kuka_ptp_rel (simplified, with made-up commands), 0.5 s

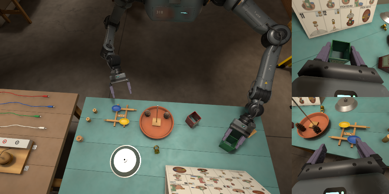R joints -23 27 9 124 -36 -33 -143, 454 -274 89, 77 28 -57, 34 -94 0, 94. L joints 70 52 -105 67 -1 12 -98, 699 344 77, 71 -44 -55, -53 -85 0, 60. Torso joints 439. Base. Camera 953 -59 995, -47 -7 -88, -9 100 -3

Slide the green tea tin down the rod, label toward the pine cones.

L: PTP_REL {A1 6.99, A2 5.30, A3 1.60, A4 14.53, A5 -7.45, A6 -9.08, A7 1.73}
L: GRIP(54.4)
